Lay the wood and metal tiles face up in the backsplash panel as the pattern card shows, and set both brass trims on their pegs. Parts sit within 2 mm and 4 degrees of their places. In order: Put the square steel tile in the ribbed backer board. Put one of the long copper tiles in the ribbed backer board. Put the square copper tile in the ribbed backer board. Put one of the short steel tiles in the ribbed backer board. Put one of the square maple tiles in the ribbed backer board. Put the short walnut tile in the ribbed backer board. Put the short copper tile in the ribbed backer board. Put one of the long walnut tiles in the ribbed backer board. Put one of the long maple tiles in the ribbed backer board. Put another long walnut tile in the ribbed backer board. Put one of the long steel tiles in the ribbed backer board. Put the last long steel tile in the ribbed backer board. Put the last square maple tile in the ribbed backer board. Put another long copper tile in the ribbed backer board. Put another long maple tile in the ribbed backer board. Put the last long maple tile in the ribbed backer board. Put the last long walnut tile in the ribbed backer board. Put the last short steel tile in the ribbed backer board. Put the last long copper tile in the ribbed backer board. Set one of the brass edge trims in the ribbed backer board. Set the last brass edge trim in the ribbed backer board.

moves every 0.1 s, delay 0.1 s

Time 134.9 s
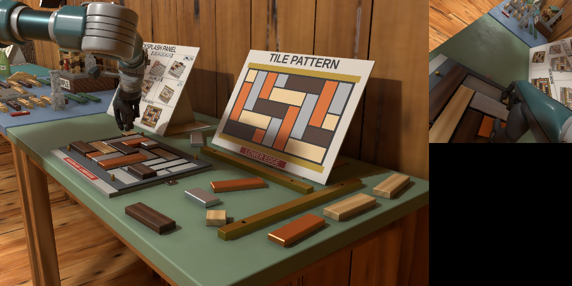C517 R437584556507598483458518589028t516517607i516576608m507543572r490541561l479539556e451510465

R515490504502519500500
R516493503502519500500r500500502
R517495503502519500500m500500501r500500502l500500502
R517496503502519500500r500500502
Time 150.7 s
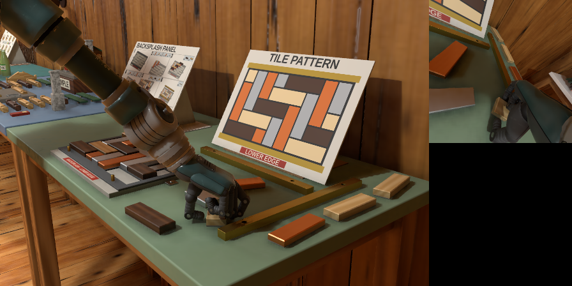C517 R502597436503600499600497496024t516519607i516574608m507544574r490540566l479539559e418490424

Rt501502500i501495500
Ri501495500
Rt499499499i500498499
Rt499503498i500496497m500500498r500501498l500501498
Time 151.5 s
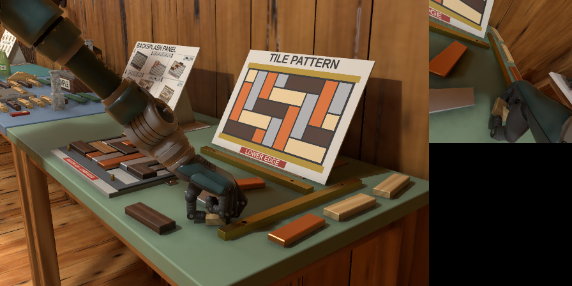C517 R502597436503600499600497496019t517522606i518569607m507544571r490540563l479540556e418490424

Rm500500497r500500497l500500498
Ri501489496m500500497r500500497l500500498
R499494501
R499484502m500500497r500501497l500501498
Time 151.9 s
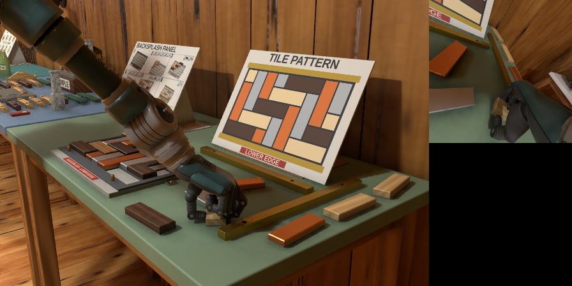C517 R502596436503600499600497496019t517523607i517569608m507544567r490540559l479540554e418490424

R498472505500503500500
R495463510500509500500m500500497l500501498
R488463520500514500500
R481469533500516501500m500501498r499501499l500501499
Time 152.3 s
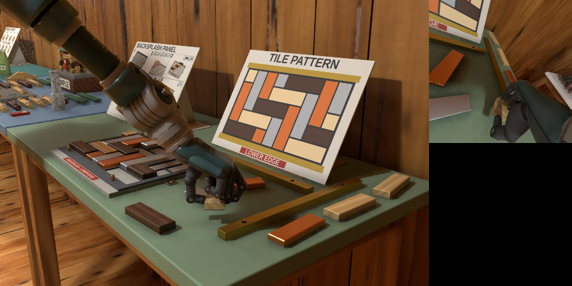C517 R501585438503600499599497488019t517523607i517569608m507544564r490541557l478541552e414481423

R476480543500517501500
R474490548500518501500
R473498550500518500500r500502499
R472501550500518500500
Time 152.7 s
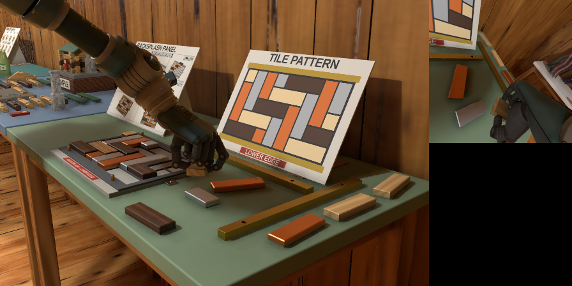C517 R491577455502600498593497464019t517523607i517569608m507545562r490542556l478542551e413482422

R472501550500518501500
R472501551500518501500
R472502551500518501500
R472505550500518501500
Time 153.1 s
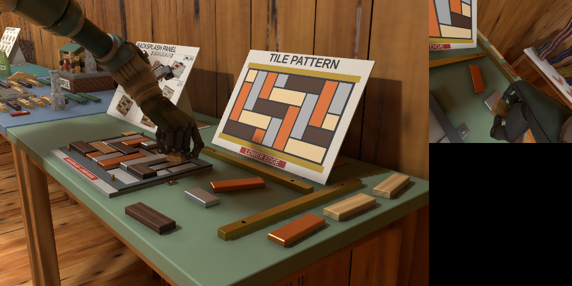C517 R480577475502600498581497442019t517523607i517569608m507545562r490543555l478542551e424488428

R475509545500517501500
R480516537500515501500
R486519526500512501500
R492519514500508500500
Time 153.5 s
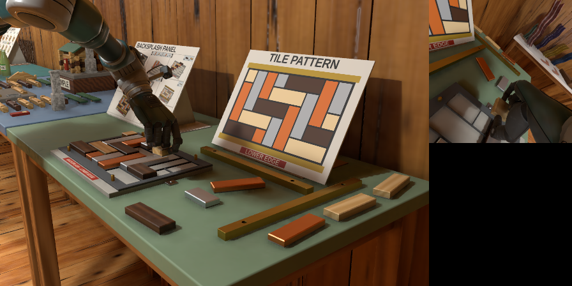C517 R470582491501600498566498425019t517523607i517569608m507545562r490543555l478542551e437497440

R496514506500505500500
R497509502
hold
R499501500
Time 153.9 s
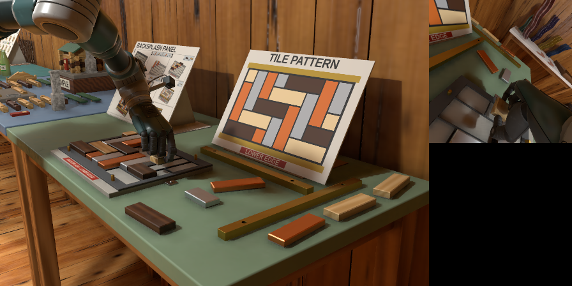C517 R469587494501600498562497421019t517523607i517569608m507545562r490543555l478542551e440499444

hold
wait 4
R499499499
hold
hold
